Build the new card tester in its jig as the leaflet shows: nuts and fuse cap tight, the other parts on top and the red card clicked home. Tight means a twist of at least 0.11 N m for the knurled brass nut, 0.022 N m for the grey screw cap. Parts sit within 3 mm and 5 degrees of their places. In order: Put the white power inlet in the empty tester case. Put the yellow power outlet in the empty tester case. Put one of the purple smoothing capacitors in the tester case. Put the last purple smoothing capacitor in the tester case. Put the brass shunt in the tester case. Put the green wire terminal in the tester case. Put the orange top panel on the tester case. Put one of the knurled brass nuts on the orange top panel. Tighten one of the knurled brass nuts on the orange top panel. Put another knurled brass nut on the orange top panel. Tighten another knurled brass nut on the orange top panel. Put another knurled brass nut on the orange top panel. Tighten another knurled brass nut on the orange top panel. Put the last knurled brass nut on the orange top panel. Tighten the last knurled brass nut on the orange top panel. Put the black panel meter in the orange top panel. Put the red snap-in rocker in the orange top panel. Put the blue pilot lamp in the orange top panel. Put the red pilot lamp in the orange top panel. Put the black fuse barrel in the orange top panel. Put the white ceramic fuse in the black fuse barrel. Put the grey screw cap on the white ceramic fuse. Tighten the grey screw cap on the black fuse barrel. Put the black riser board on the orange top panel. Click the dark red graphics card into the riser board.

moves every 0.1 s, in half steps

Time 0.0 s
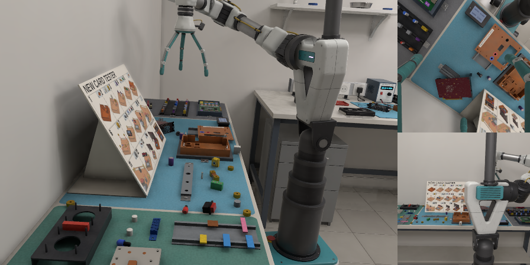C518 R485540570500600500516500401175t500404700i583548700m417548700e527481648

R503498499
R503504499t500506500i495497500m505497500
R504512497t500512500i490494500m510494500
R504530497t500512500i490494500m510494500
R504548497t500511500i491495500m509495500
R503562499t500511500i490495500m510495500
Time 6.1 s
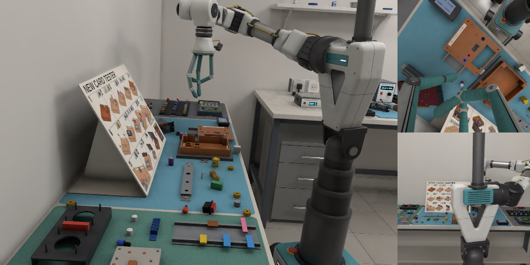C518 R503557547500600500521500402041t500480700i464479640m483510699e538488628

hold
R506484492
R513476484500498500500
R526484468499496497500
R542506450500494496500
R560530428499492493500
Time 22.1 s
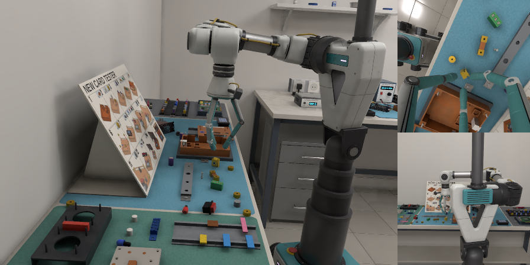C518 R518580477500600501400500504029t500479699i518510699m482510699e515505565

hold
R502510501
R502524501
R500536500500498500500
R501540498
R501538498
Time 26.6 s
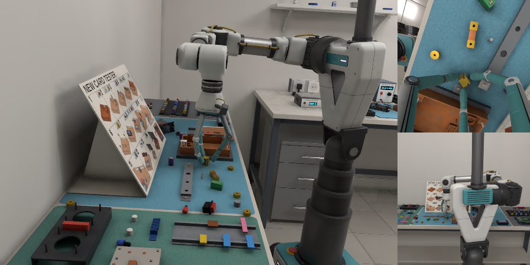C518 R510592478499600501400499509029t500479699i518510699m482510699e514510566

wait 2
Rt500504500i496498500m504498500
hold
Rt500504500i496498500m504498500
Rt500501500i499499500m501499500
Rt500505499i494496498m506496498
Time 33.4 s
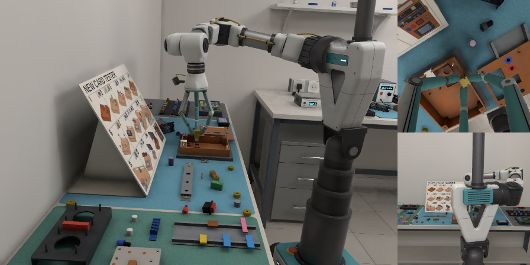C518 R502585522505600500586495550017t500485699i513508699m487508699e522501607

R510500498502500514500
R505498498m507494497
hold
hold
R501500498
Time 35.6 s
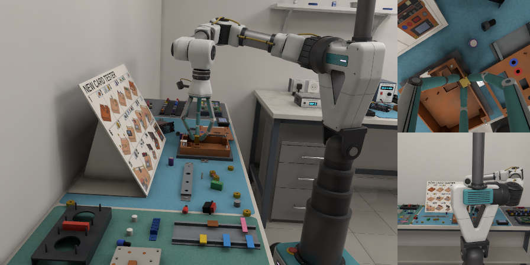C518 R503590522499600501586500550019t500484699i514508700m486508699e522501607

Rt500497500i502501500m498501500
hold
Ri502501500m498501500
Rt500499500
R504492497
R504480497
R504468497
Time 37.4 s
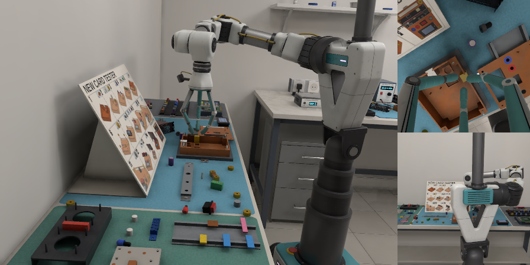C518 R503584522499600501586500550021t500481699i510506697m483510699e523499607

Ri495497498
Ri495497498
Ri495497498
Ri495497498
Ri495497497
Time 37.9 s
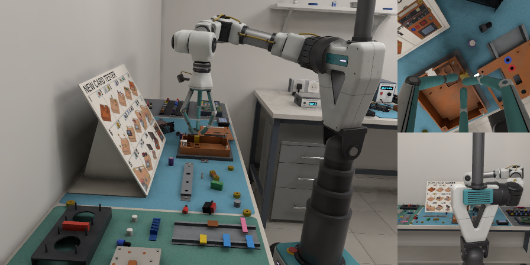C518 R503584522499600501586500550015t500481699i502502694m483510699e523499607

Ri495497497
Ri495497497
Ri495497497
Rt500496500i495497497m497502500
Ri495497497
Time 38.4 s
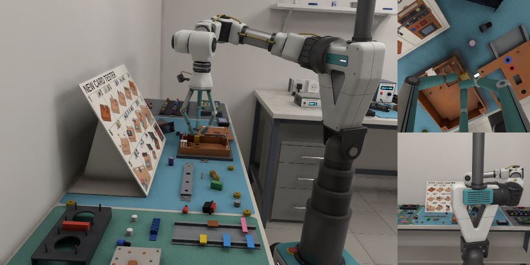C518 R503584522499600501586500550019t500478699i495497689m482510699e523499607

Rt500496500i495497497m497502500
Rt500496500i495497497m497502500
Ri496497497m496502500
Ri496497497
Ri496497497
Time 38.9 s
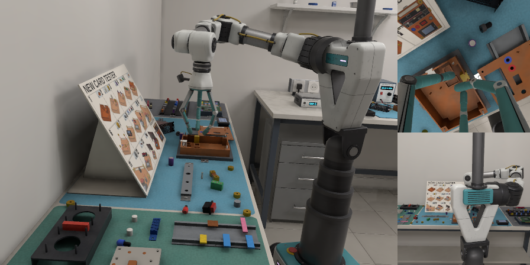C518 R503584522499600501586500550032t500473699i488493684m477513699e523499607

Ri495498497
Ri495498497
Ri496498497
Ri496497497
Ri496497496
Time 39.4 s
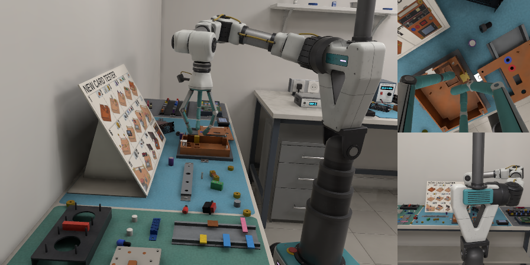C518 R503584522499600501586500550037t500473699i481489680m477513699e523499607

Ri496498496
Ri496498496
Rt500495500m496502500
Ri496498496
Rt500495500i496498496
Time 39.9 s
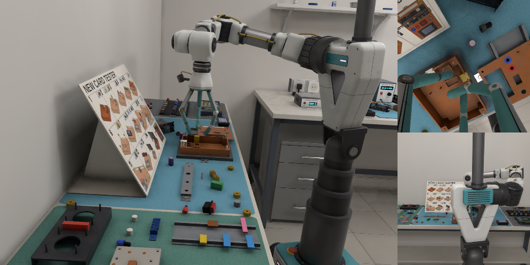C518 R503584522499600501586500550047t500469699i475486674m473515700e523499607

Rt500497500i496498496m497502500
Ri496498496
Ri496498496
hold
Ri498498497
hold
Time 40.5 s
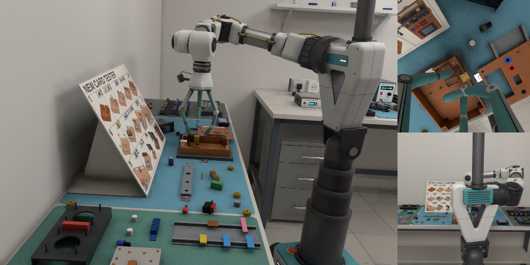C518 R503584522499600501586500550055t500467699i470482667m471517700e523499607

Ri499499498
Ri499500498
hold
Ri499500498
hold
Rt500502501i500499498m503498500
hold
Rt500503500i500500498
Rt500504500i499500498m503499500
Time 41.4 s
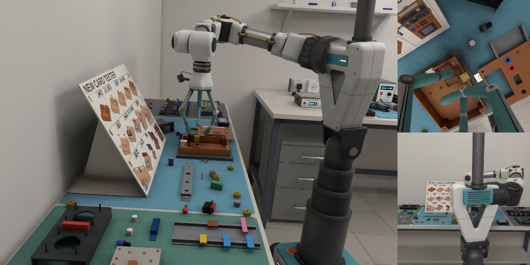C518 R503584522499600501586500550052t500469700i468481662m474515700e523499607

Rt500504500i499500498m503499500
Rt500503500i499500498m503499500
Rt500504500i499500498m503498500
Rt500504500i499500498m503498500
Rt500504500i500499498
Rt500504500i500499498m503498500
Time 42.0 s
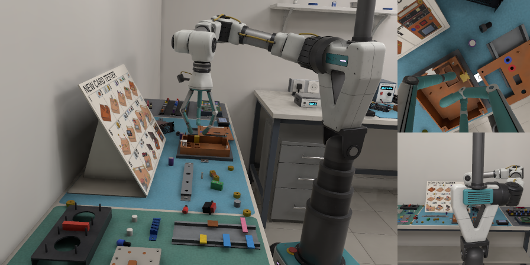C518 R503584522499600501586500550045t500476700i467481659m479512699e523499607

Rt500504500i500499498m503498500
Ri499500498m503498500
Ri499500498
Ri499500498
R502494501500498500500i499500497
R497478505502492501500
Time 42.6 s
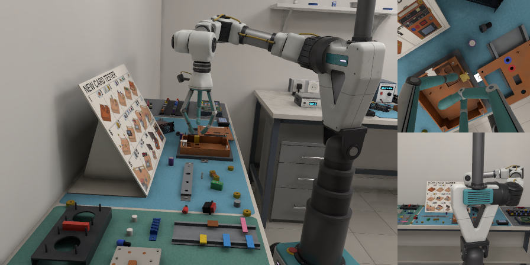C518 R503584522499600501586500551040t500480700i466480654m482510699e523499607

R489464512504482502500i500500497
R471460525507458504500i500499497
R456470540511434506500
R444482552515418506500i499499497e510490519
R442490555518416505500i499500497
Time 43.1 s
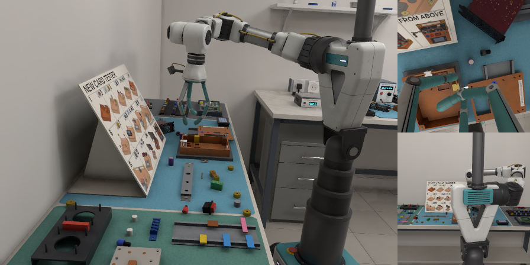C518 R494578530495600506560498580041t500480700i465479650m482510699e524496609

R455506544516432504500
R469518529510454503500i500500497
R486520513506476501500
Ri500500497
R503502499502496501500i500500497
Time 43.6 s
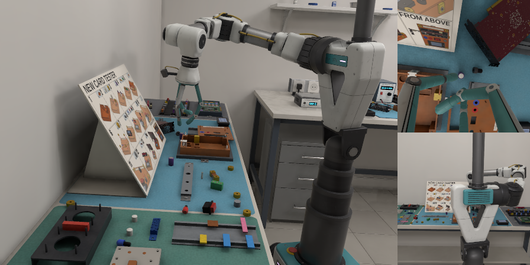C518 R488580535492599511536493593041t500480700i464479646m482510699e525497611

R503498499i500500497
Ri500500497
Ri500500497
Ri500500497
R502498496
R501510498
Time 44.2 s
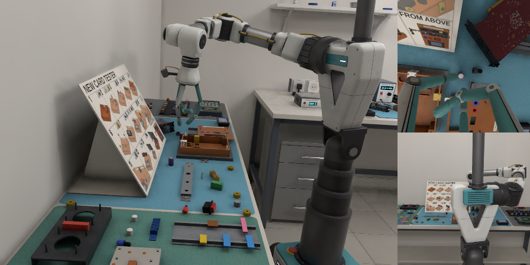C518 R488581536491599511536493593041t500480700i464479640m482510699e525497611

R499522502
R498536504
R497538505
R498538504
R499534502
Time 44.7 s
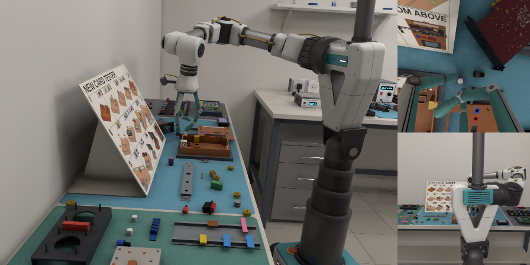C518 R488588536491599511536493593041t500480700i464479640m482510699e524500611

R500526500
R502518501
hold
hold
hold
Rt500503500m502499500
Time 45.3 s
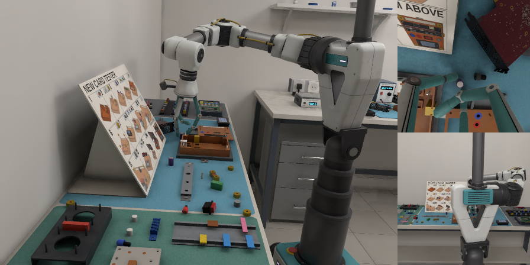C518 R487592537491599511536493593041t500480700i464479640m482510699e524502611

hold
Rt500503500m502499501
Rt500503500m502499501
Rt500503500
Rt500503500m503498500
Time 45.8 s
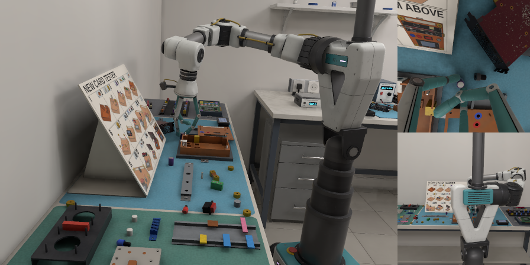C518 R487592537491599511536493593036t500485700i464479640m485509700e524502611

Rm503498500
Rm504498499
Rt500503499m504497499
Rm504496499
Rm504495499
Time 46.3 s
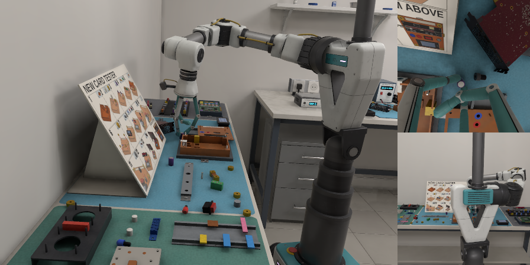C518 R487592537491599511536493593034t500486700i464479640m487508701e524502611

hold
Rm503494499
hold
R501494498
R501488498
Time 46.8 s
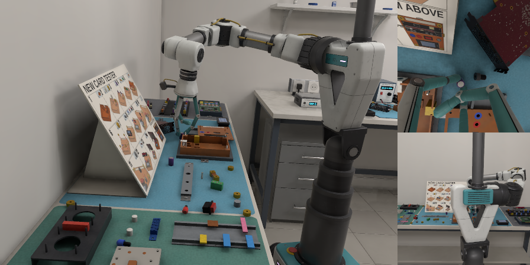C518 R487591537491599511536493593034t500486700i464479640m487507701e524502611

R501480498
R504476497
R504476497
R504482497
R503488499
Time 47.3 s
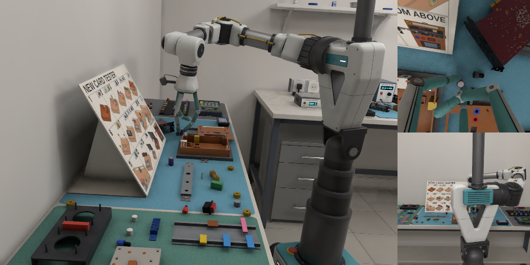C518 R487588537491599510536493593034t500486700i464479640m487507701e524500611

hold
hold
hold
R502488496
R504476493500496500500
R507458479500488500500
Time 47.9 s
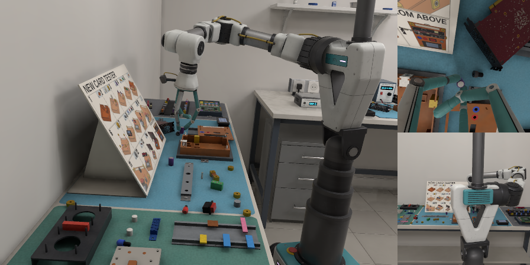C518 R487585536491599510535493594034t500486700i464479640m487507701e524500611

R510446463500476500500e496472478
R514444438502458501500
R518452417503442499500
R522472397504428500500
R523492386504420500500
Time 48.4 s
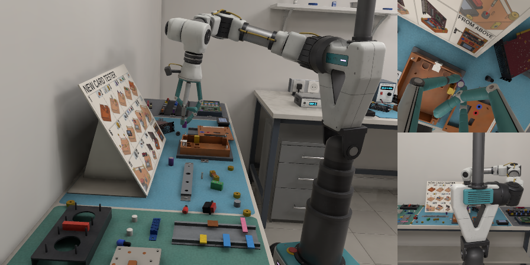C518 R490576523489599508504492600034t500486700i464479640m487507701e522494602

R523514386504422500500
R523528395504428500500
R518542417504442500500
R514548438502456501500
R509542462501474503500
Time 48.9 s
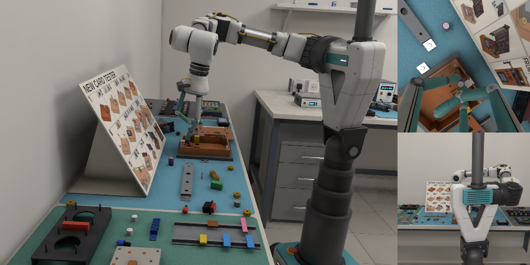C518 R493584502485599505454488588034t500486700i464479640m487507701e517498585

R507532481499486502500
R504516493
hold
hold
R503498499
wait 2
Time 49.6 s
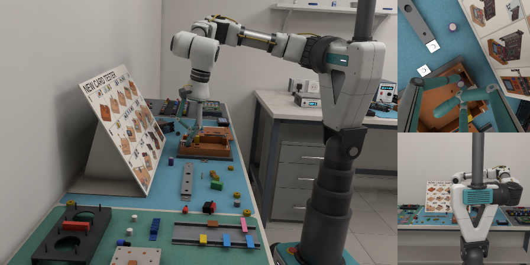C518 R494587500484599504451488586034t500486700i464479640m487507701e516500584

R503502499
R502504496503500499500
R501506498
R501504498
R503502499
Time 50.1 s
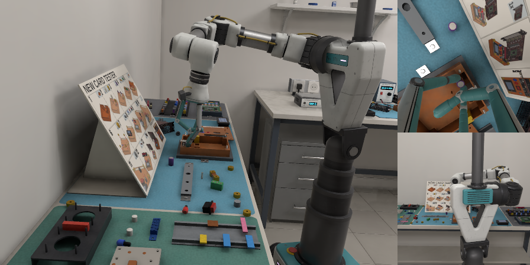C518 R494588500485599505451488586034t500486700i464479640m487507701e516501583

R504502500
Re501496503
R503502499
R501502498
hold
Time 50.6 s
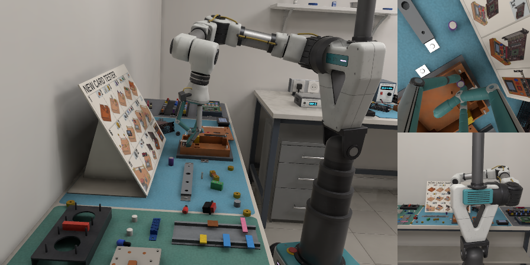C518 R494589500485599505451488586034t500486700i464479640m487507701e516500583

hold
hold
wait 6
Rt500498499m500500501
Rm500500501
Rm500500499
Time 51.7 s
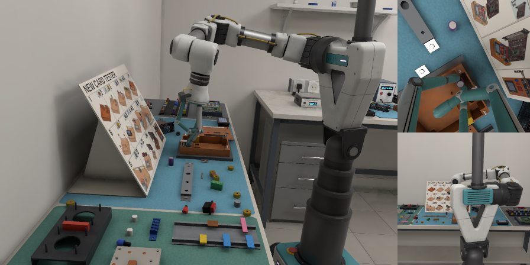C518 R494589500485599505451488586036t500484699i464479640m486508702e516500583

Rt500496500m500500499
Rt500497500m499500499
Rt500498501m500499500
Rt500501500m499500499
Rt500501500m499501499
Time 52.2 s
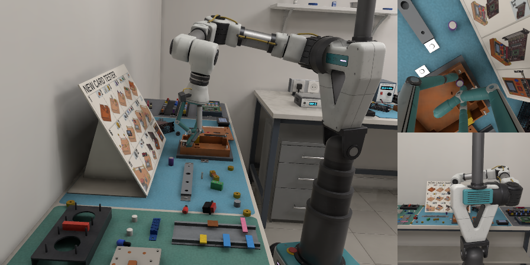C518 R494589500485599505451488586038t500481700i464479640m486507701e516500583

Rt500501500
hold
hold
R504486497
R505474498
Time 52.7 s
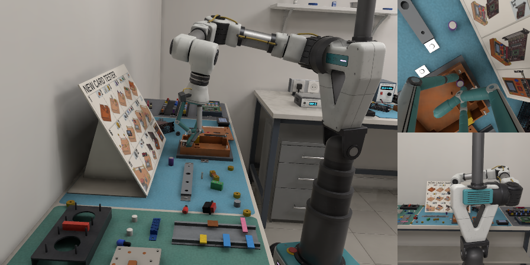C518 R494589500485599505451488586038t500482700i464479640m485508700e516500583

R506464497
R505464498
R504474497
hold
R503494499
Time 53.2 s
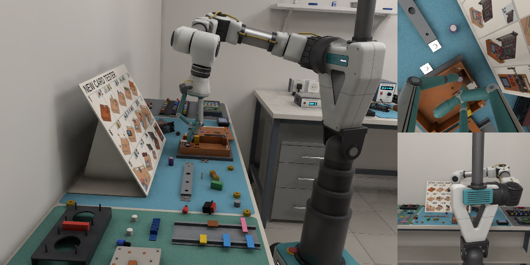C518 R494583500485599505451488586038t500482700i464479640m485508700e516497583

hold
hold
R502482496500506500500
R500468491498516499500
R496464482496534500500
R492474473494554499500
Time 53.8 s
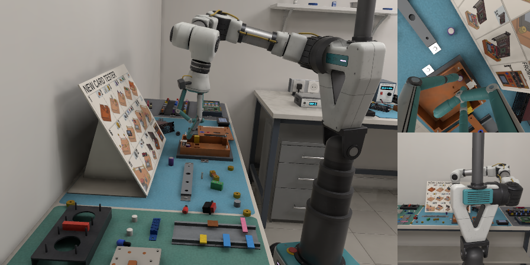C518 R494579499486599505458489590038t500482700i464479640m485508700e517496582

R486486461493578496500
R482492452493598496500
R480494447495612497500
R479496444496618498500e499502428
R480496442498620499500
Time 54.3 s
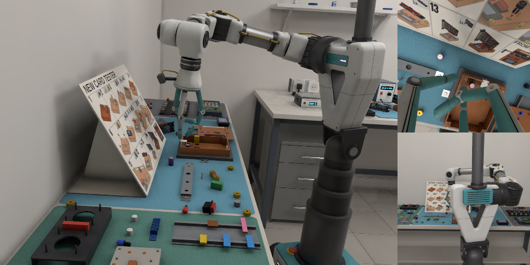C518 R491578491492599508517493598038t500482700i464479640m485508700e516496570

R479496444500620500500
R479496444502620501500
R480496447503616504500
R484498453503602504500
R486502461504584505500
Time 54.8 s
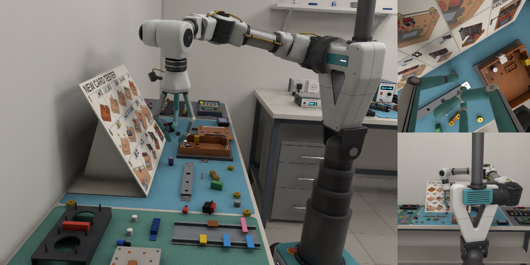C518 R486577480502599512587493549038t500482700i464479640m485508700e517498553

R491512475504558502500
R495522484504536502500
R500520491502518501500
hold
hold
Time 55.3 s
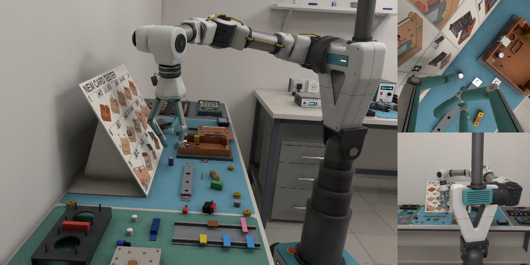C518 R485581475505599513599493516038t500482700i464479640m485508700e518501547

hold
R502510501
R503524504
R504536505
R503540506
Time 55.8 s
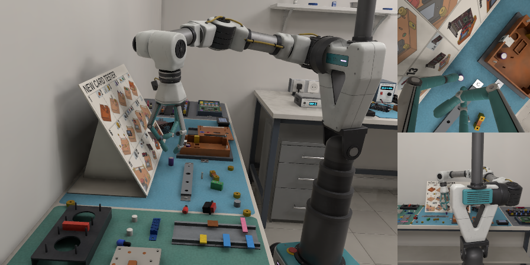C518 R485585476505599513599493515038t500482700i464479640m485508700e517503548

R504538505
R504534505
R505526503
R504518502
R503508499
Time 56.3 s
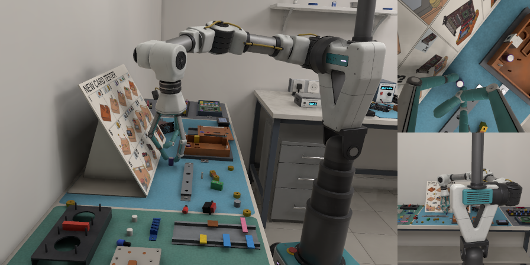C518 R485591477505599513599493515038t500482700i464479640m485508700e517506549

hold
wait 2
Rt500503500m503498500
hold
Rt500503500
R503498499t500503500m504498500
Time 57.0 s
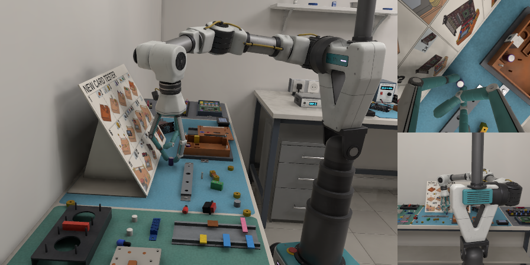C518 R485592477505599513599493515035t500484700i464479640m487508700e517506549

Rm504498499
Rt500503500m505497499
Rt500504499m504496498
Rt500505498m503495498
Rm503494498
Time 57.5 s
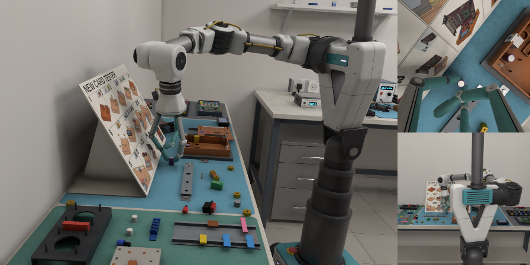C518 R485592477505599513599493515033t500486700i464479640m489508700e517506549

hold
hold
R503494499
R503490499
R503482499
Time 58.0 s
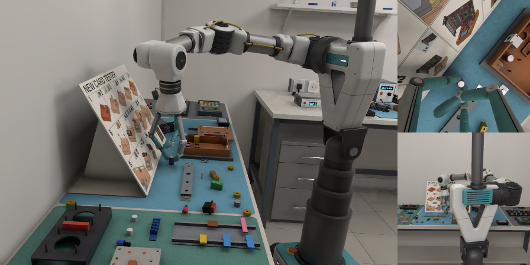C518 R485591477505599513599493515033t500486699i464479640m489508700e517506549

R504476497
R504476497
R503480499
hold
hold
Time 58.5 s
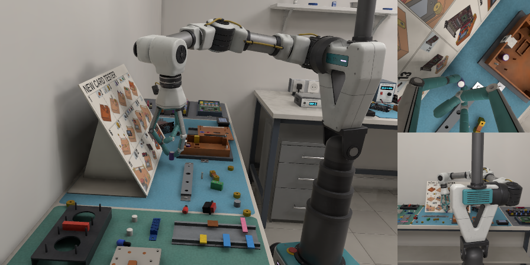C518 R485587477505599513599493515033t500486699i464479640m489508700e517504549

hold
hold
R503488499500498500500
R504474502498494499500
R507456513498480499500
R509442525496464500500
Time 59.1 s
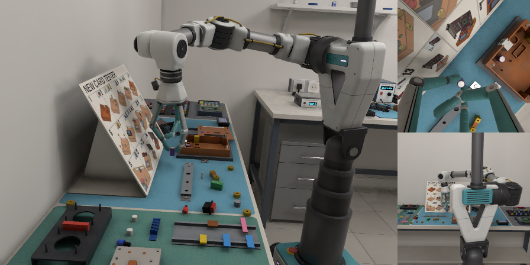C518 R485583478504599512597493522033t500486699i464479640m489508700e517502550

R512444542494440499500
R516454556494420499500
R520474569494402499500e495476592
R522486575496392500500
R525494578496386500500
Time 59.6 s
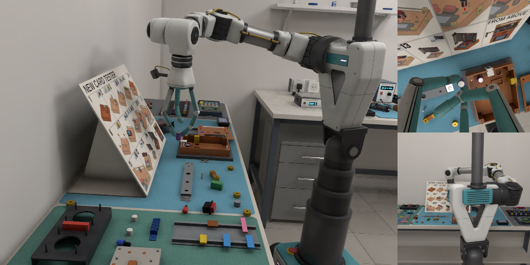C518 R488576491497600508565495576033t500486699i464479640m489508700e516496568

R525498578497384501500
R524500580501382503500
R522504579503384504500
R522514575504390505500
R521528567504400505500
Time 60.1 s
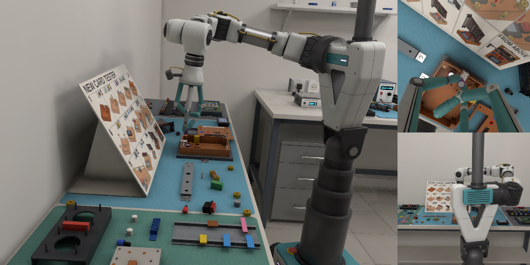C518 R492577508490599503486495599033t500486699i464479640m489508700e518496590

R519542555504418505500
R514550541505438503500e510522550
R510544523504462502500
R506532510504480502500
R502516501
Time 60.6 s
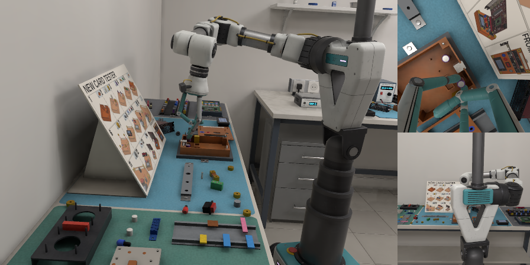C518 R494587515487599501451492587033t500486699i464479640m489508700e520500600

hold
R503500499500500500500
hold
hold
hold
R501502498
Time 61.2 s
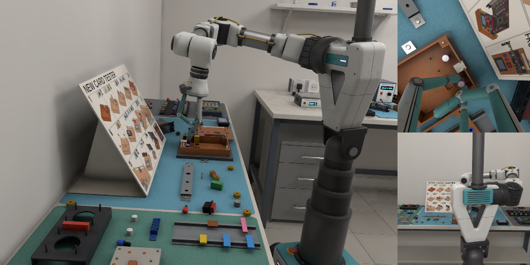C518 R494587515486599501451492587033t500486699i464479640m489508700e520501600

R501504498
R501506498
R503504499
hold
R503502499
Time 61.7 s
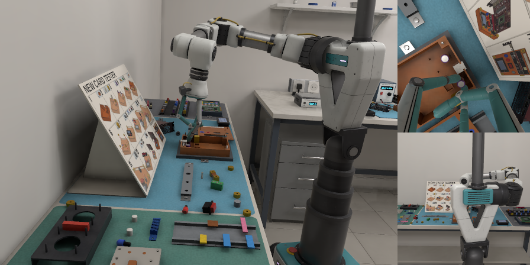C518 R494588515487599501451492587033t500486699i464479640m489508700e520502600

R503502499
R504504497
hold
R504502497
hold
